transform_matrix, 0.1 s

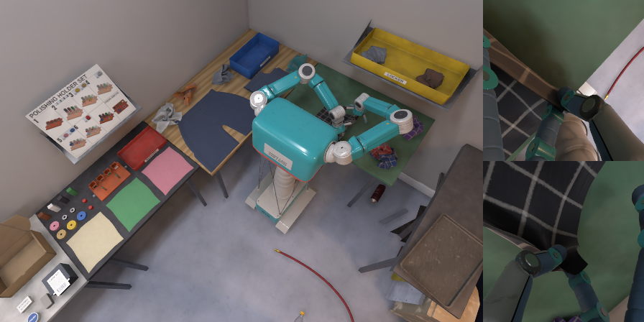R 507 -176 883, 31 2 -95, 92 -26 29, 0, tips 0 -6 124, 75 0 122, 0 6 124, -76 0 122. L 285 -175 879, 1 -30 -95, -1 -95 30, 0, tips 0 2 124, 83 0 119, 0 -6 128, -75 0 122. Base. Camera -709 -375 2350, 30 35 -89, 65 -76 -8
right matrix: 0.239 0.921 0.308 0.507 0.966 -0.258 0.021 -0.176 0.098 0.293 -0.951 0.883; gripper: 0.000; thumb: 0.000 -0.006 0.124; index: 0.075 0.000 0.122; middle: 0.000 0.006 0.124; ring: -0.076 0.000 0.122
left matrix: 1.000 -0.009 0.014 0.285 -0.004 -0.953 -0.303 -0.175 0.016 0.303 -0.953 0.879; gripper: 0.000; thumb: 0.000 0.002 0.124; index: 0.083 0.000 0.119; middle: 0.000 -0.006 0.128; ring: -0.075 0.000 0.122
base: 0.000 0.000 0.000

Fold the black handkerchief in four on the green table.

right matrix: 0.239 0.921 0.308 0.507 0.966 -0.258 0.021 -0.176 0.099 0.293 -0.951 0.884; thumb: 0.000 0.009 0.116; middle: 0.000 -0.013 0.112; ring: -0.075 0.000 0.122
left matrix: 1.000 -0.008 0.014 0.285 -0.003 -0.953 -0.303 -0.176 0.016 0.303 -0.953 0.881; thumb: 0.000 -0.014 0.115; index: 0.085 0.000 0.118; middle: 0.000 0.020 0.113; ring: -0.076 0.000 0.122
